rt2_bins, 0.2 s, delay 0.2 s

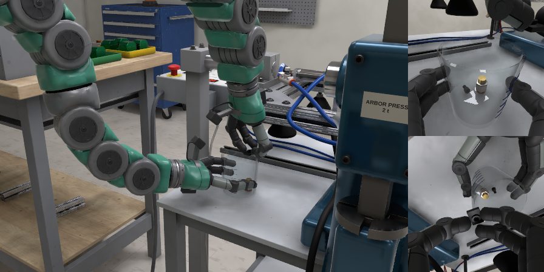R 816 -78 112, 28 4 -96, 23 97 11, 7, tips 0 -14 130, 12 13 131, -12 6 130. L 823 -36 41, 93 -30 -23, -31 -95 0, 74, tips 0 49 145, 12 -42 147, -12 -42 147. Camera 191 -585 445, 65 68 -35, 72 -69 0

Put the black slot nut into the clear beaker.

0 130 137 123 133 129 146 249 128 128 128 128 128 128 128 128 128 128 128 128 128 128 128 135 128 128 128 128 128 128 128 128 128
